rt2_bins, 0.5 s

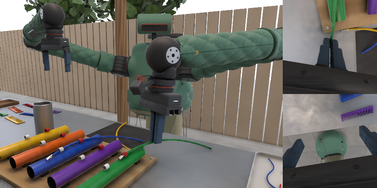R 697 -137 1054, 0 0 -100, 0 -100 0, 110. L 842 376 908, 8 -5 -100, -47 -88 0, 4. Camera 1313 587 1127, -86 -46 -20, -47 88 0

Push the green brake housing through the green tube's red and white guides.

0 128 128 128 128 128 128 0 136 126 128 135 140 127 255
